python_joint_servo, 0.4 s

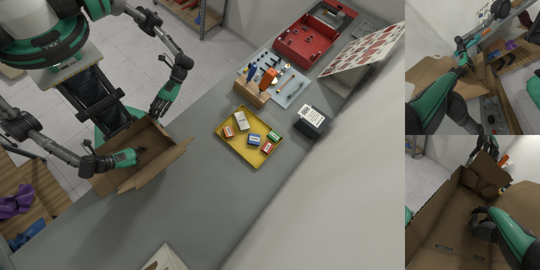R joints 23 12 -22 84 56 -76 -61, 468 -41 824, 2 11 -99, 19 98 11, 0, tips 33 78 94, 29 110 122, 5 41 64, -9 38 59, -22 38 54. L joints 2 42 -1 109 89 -77 -62, 390 207 913, 5 -25 -97, -24 94 -26, 96, tips 15 36 106, 21 -130 106, 4 -130 108, -13 -131 105, -30 -123 86. Torso joints 323. Base. Camera 813 1 1673, -24 30 -92, 68 73 6
right.servo_j([0.400, 0.217, -0.385, 1.472, 0.978, -1.328, -1.056])
right.gripper.move(0.000)
right.move_thumb(0.033, 0.078, 0.094)
right.move_index(0.029, 0.110, 0.122)
right.move_middle(0.005, 0.041, 0.064)
right.move_ring(-0.009, 0.038, 0.059)
right.move_little(-0.022, 0.038, 0.054)
left.servo_j([0.027, 0.731, -0.021, 1.907, 1.549, -1.343, -1.084])
left.gripper.move(0.096)
left.move_thumb(0.015, 0.036, 0.106)
left.move_index(0.021, -0.130, 0.106)
left.move_middle(0.004, -0.130, 0.108)
left.move_ring(-0.013, -0.131, 0.105)
left.move_little(-0.030, -0.123, 0.086)
torso.move(0.323)
base.move(0.000, 0.000, 0.000)

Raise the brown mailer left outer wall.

right.servo_j([0.402, 0.217, -0.392, 1.467, 0.968, -1.330, -1.055])
right.move_thumb(0.033, 0.078, 0.095)
right.move_index(0.029, 0.106, 0.123)
left.servo_j([0.036, 0.729, -0.029, 1.905, 1.543, -1.342, -1.079])
left.move_thumb(0.015, 0.037, 0.107)
left.move_index(0.020, -0.131, 0.106)
left.move_middle(0.004, -0.130, 0.109)
left.move_ring(-0.012, -0.131, 0.105)
left.move_little(-0.030, -0.125, 0.083)
